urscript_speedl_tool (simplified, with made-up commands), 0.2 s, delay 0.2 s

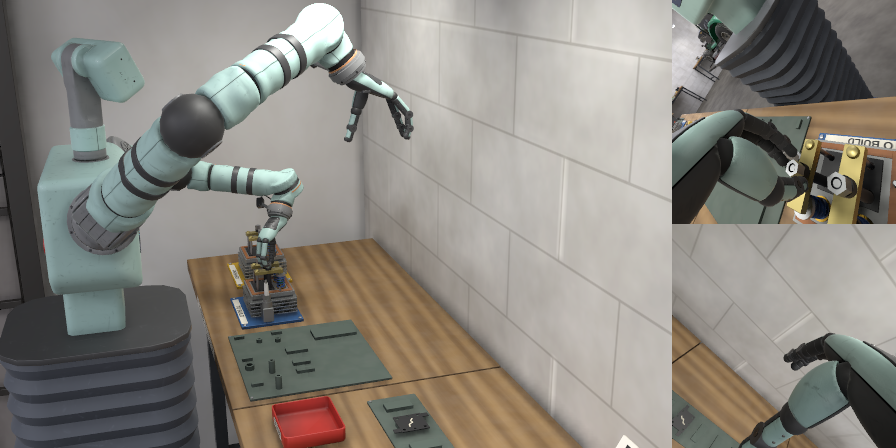R 62 292 1413, 0 100 0, 97 0 24, 81, tips 13 -10 103, 18 89 104, 3 90 105. L -192 733 1996, 0 100 0, 36 0 93, 21, tips 13 -23 104, 20 -56 105, 6 -56 105. Base. Camera 1756, -1 30 95, 100 3 0

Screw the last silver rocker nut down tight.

right: speedl(in_tool([0.002, -0.001, -0.001, 0.00, 0.00, 0.00]), a=5)
right: rq_move(0)
right: set_thumb([0.000, 0.000, 0.000])
right: set_index([0.000, 0.000, 0.000])
right: set_middle([0.000, 0.000, 0.000])
left: speedl(in_tool([0.003, 0.004, 0.003, 0.02, -0.01, -1.87]), a=5)
left: rq_move(188)
left: set_thumb([0.000, 0.000, 0.000])
left: set_index([0.000, 0.000, 0.000])
left: set_middle([0.000, 0.000, 0.000])
set_base([0.000, 0.000, 0.00])
